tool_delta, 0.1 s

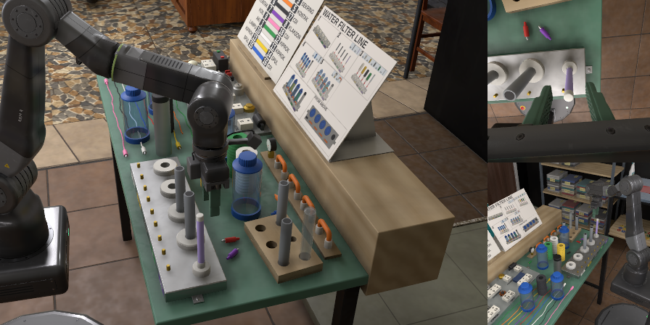R -51 734 940, 0 100 2, 30 2 -95, 44. Base. Camera 957, 1 56 83, 100 -2 0

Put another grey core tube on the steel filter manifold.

R544505505499500500500 B500500500
